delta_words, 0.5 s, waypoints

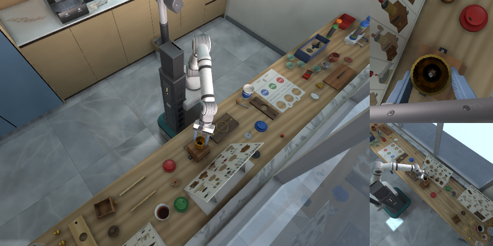R 97 1064 493, -15 90 -40, -94 0 34, 57. Base. Camera 1212, 1 87 50, 100 -1 0

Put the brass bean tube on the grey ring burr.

R down 8 tipaway 0 close 10 B500500500
